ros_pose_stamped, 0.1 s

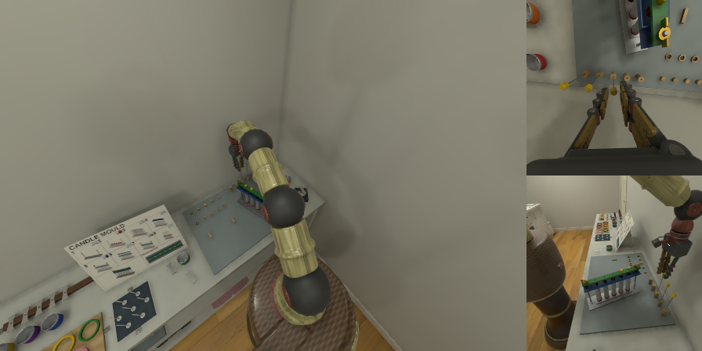R 779 -217 212, 0 0 -100, -14 99 0, 24. Base. Camera 46 141 1057, 52 -39 -76, -60 -80 0
pose: {position: {x: 0.7786, y: -0.2168, z: 0.2119}, orientation: {x: 0.071, y: -0.997, z: 0.001, w: 0.001}}
gripper: {position: 0.0236}
base: {forward: 0.0000, left: 0.0000, turn_left: 0.000}

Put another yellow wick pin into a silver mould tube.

pose: {position: {x: 0.7786, y: -0.2166, z: 0.2095}, orientation: {x: 0.071, y: -0.997, z: 0.001, w: 0.000}}
base: {forward: -0.0001, left: -0.0001, turn_left: 0.000}
